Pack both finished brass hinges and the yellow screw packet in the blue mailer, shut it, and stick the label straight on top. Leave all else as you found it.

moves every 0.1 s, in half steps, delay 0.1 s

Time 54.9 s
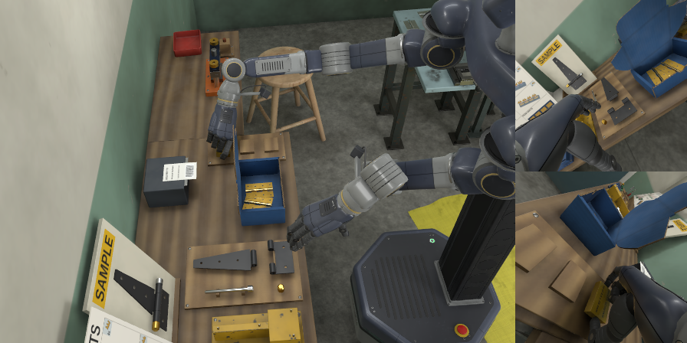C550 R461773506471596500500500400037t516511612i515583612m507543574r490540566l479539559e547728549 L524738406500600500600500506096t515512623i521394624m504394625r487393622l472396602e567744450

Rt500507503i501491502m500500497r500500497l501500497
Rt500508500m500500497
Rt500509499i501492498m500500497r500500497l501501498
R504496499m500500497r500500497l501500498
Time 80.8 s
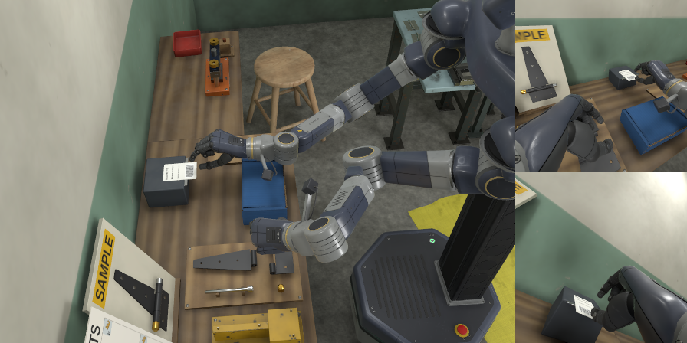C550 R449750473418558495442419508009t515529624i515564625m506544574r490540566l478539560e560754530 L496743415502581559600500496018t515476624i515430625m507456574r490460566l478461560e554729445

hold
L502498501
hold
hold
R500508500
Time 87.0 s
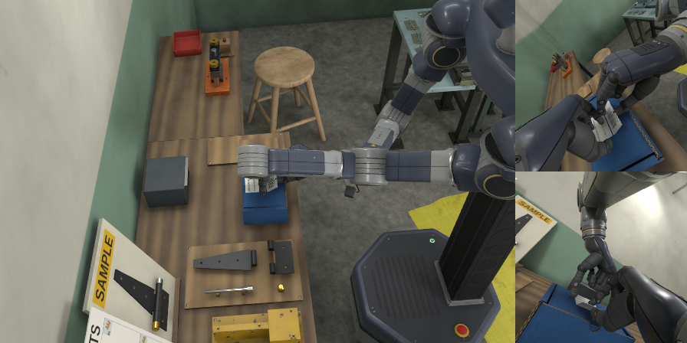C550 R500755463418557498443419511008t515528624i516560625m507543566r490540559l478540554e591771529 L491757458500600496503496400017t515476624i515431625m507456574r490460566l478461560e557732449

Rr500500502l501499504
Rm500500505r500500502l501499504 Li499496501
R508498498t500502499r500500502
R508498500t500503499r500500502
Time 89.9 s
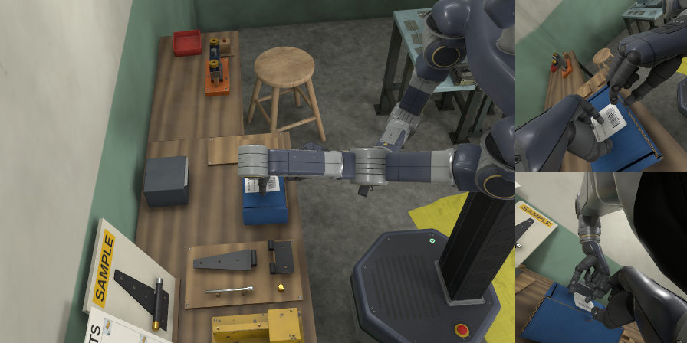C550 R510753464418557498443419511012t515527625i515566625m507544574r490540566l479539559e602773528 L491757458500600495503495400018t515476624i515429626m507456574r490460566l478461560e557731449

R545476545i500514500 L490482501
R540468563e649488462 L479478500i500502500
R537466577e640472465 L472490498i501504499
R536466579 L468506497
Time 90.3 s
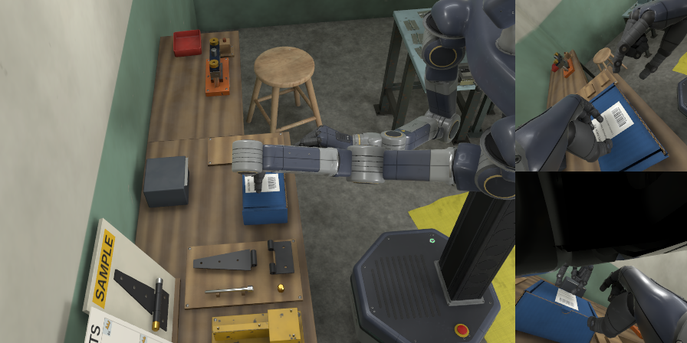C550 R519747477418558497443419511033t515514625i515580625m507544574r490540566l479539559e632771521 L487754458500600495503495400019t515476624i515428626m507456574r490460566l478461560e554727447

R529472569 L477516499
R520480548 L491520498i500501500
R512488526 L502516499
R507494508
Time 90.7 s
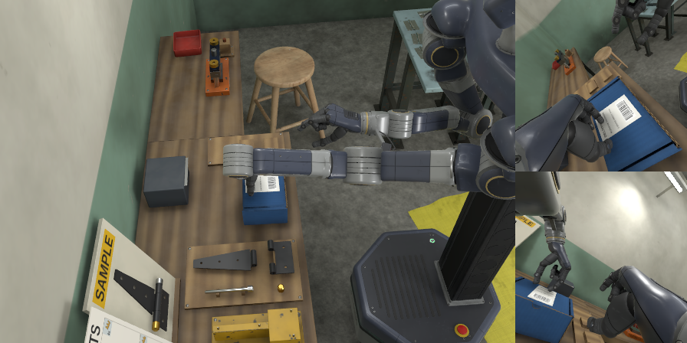C550 R524742488418557497443419510034t515513625i515580625m507544574r490540566l479539559e645765520 L484757458500600495503495400018t515476624i515430625m507456574r490460566l478461560e552726444

L502502499
L501492498
R500500500 L514484498
L529478500
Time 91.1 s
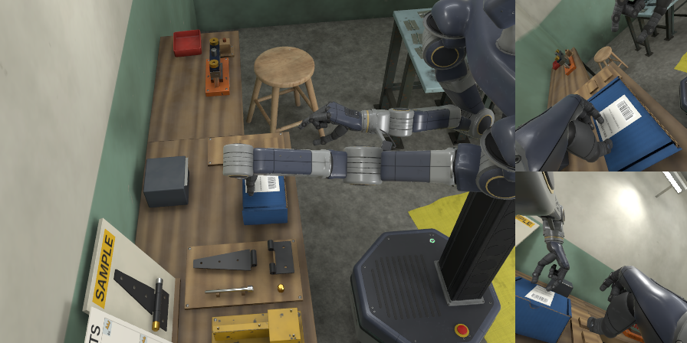C550 R524742488418557498443419510034t515513625i515580625m507544574r490540566l479539559e645765520 L485756457500600495503495400018t515476624i515430625m507456574r490460566l478461560e552726445

L549486504
L564494504
L561506503e536530537
L546512501e532492559
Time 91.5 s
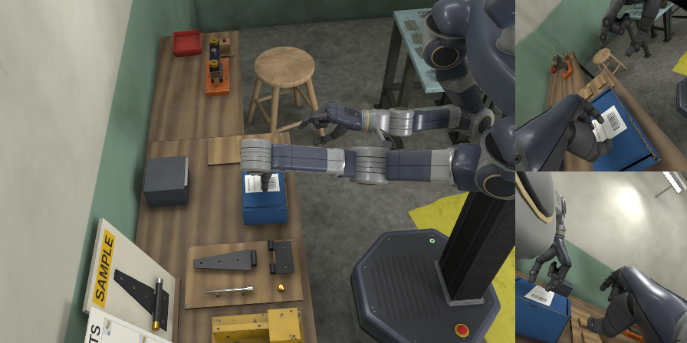C550 R524742488418557498443419511034t515513625i515580625m507544574r490540566l479539559e646765520 L495754458499600495503495400018t515476624i515430625m507456574r490460566l478461560e557731449

L529520500e522478554
L515522502e511492524
L504516499e503502503
hold
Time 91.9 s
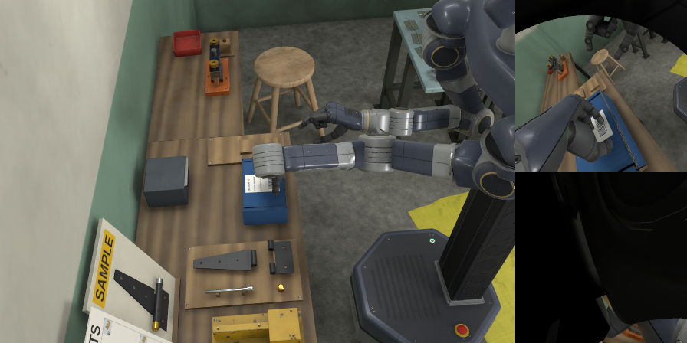C550 R524742488418557498443419511034t515513625i515580625m507544574r490540566l479539559e645766520 L500758458500600495503495400017t515476624i515430625m507456574r490460566l478461560e563731459

hold
hold
L501490498
L500472494t500505500i499495500e493470511
L502452479t500511500i500489500e489420533
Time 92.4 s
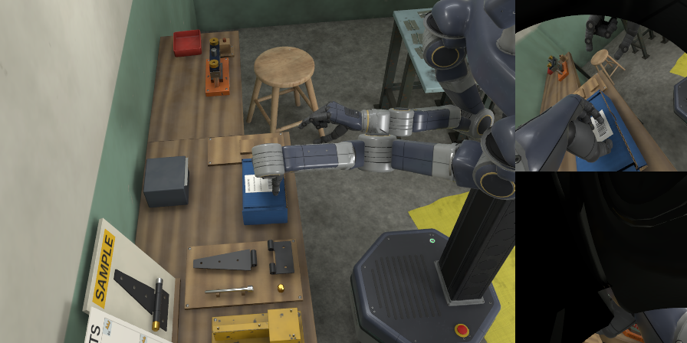C550 R524742488418557498443419511034t515513625i515580625m507544574r490540566l479539559e645766520 L500757458500600495503495400018t515476624i515430625m507456574r490460566l478461560e562730459

L508444458i500491500e483388534
L513448431t500506500e476388511
L513456411e471394488
L514462404e471408473
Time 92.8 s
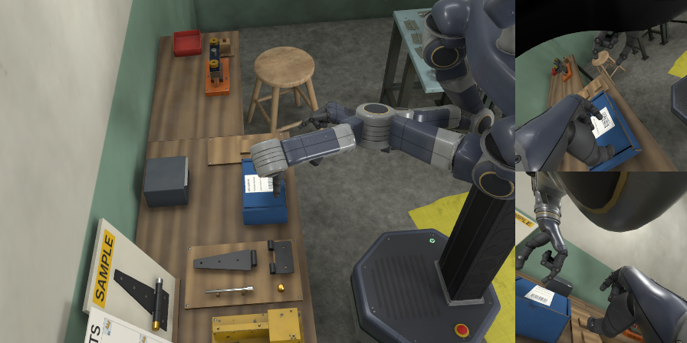C550 R524742488418557497443419511034t515513625i515580625m507544574r490540566l479539559e645765520 L501746447500600495503495400033t515486624i515420625m507456574r490460566l478461560e557705463

Re499500498 L511466411e473424464
L509474431e479442464
L507482454e489464476
L506488477e494482487
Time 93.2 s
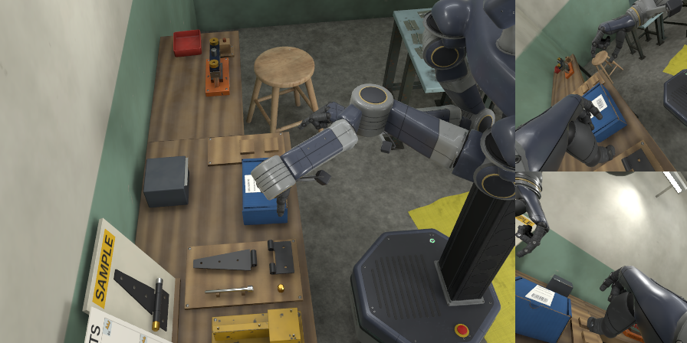C550 R524742488418557498443419511034t515513625i515580625m507544574r490540566l479539559e646766519 L503740430500600495503495400033t515487624i515420625m507456574r490460566l478461560e553692457

hold
hold
hold
hold
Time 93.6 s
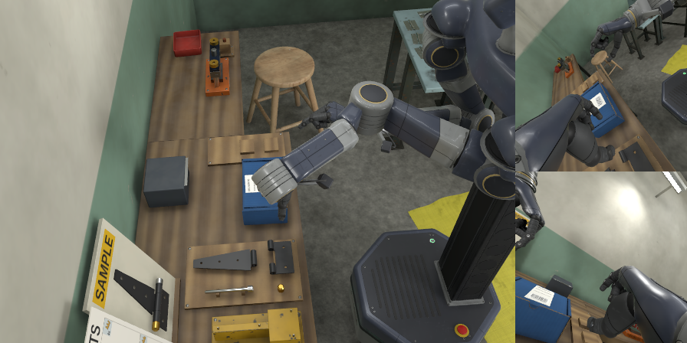C550 R524742488418557498443419511034t515513625i515580625m507544574r490540566l479539559e646765519 L503739428500600495503495400033t515487624i515420625m507456574r490460566l478461560e553691456

hold
hold
hold
hold
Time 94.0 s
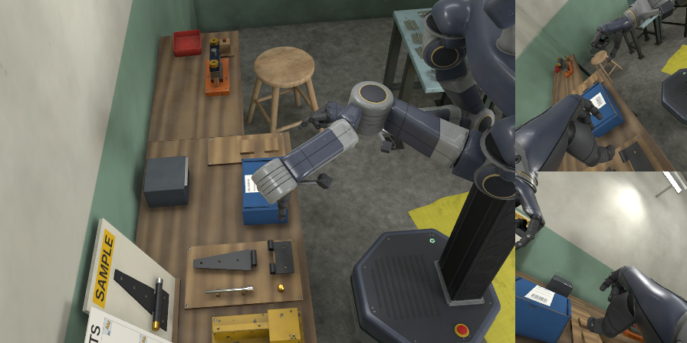C550 R524742488418557498443419511034t515513625i515580625m507544574r490540566l479539559e646765519 L503739428500600495503495400033t515487624i515420625m507456574r490460566l478461560e553691456

hold
hold
hold
hold
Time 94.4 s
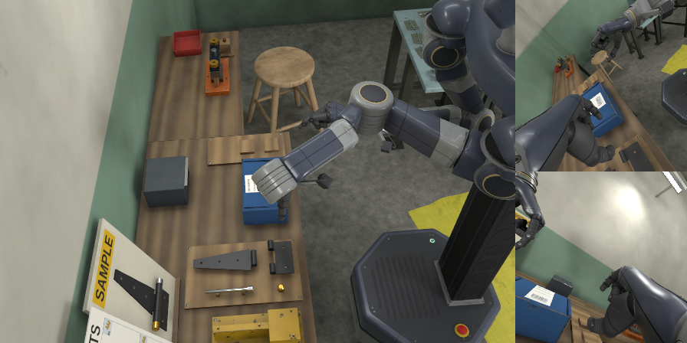C550 R524742488418557498443419511034t515513625i515580625m507544574r490540566l479539559e646765519 L503739428500600495503495400033t515487624i515420625m507456574r490460566l478461560e553691456

done
